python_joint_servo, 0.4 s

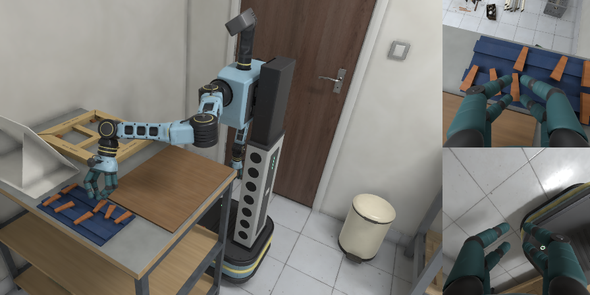R joints 22 32 -118 57 -162 20 130, 149 -281 373, 0 0 -100, -83 56 0, 20, tips 19 -18 131, 19 18 131, -19 18 131, -19 -18 131. L joints 85 123 -91 101 -120 81 -4, 188 730 910, -12 50 -86, 97 24 0, 11, tips 19 14 131, 19 -13 131, -19 -13 131, -19 14 131. Torso joints 632. Base. Camera -518 1255 1634, 39 -75 -53, -86 -50 8
right.servo_j([0.389, 0.558, -2.061, 0.993, -2.823, 0.346, 2.277])
right.gripper.move(0.020)
right.move_thumb(0.019, -0.018, 0.131)
right.move_index(0.019, 0.018, 0.131)
right.move_middle(-0.019, 0.018, 0.131)
right.move_ring(-0.019, -0.018, 0.131)
left.servo_j([1.492, 2.149, -1.596, 1.771, -2.087, 1.418, -0.068])
left.gripper.move(0.011)
left.move_thumb(0.019, 0.014, 0.131)
left.move_index(0.019, -0.013, 0.131)
left.move_middle(-0.019, -0.013, 0.131)
left.move_ring(-0.019, 0.014, 0.131)
torso.move(0.632)
base.move(0.000, 0.000, 0.000)

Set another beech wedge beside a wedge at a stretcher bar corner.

right.servo_j([0.387, 0.553, -2.061, 0.984, -2.821, 0.342, 2.277])
right.move_index(0.019, 0.018, 0.132)
right.move_middle(-0.019, 0.018, 0.132)
right.move_ring(-0.019, -0.018, 0.132)
left.servo_j([1.496, 2.146, -1.614, 1.728, -2.102, 1.390, -0.081])
left.move_thumb(0.019, 0.014, 0.132)
left.move_index(0.019, -0.014, 0.131)
left.move_middle(-0.019, -0.014, 0.131)
torso.move(0.633)
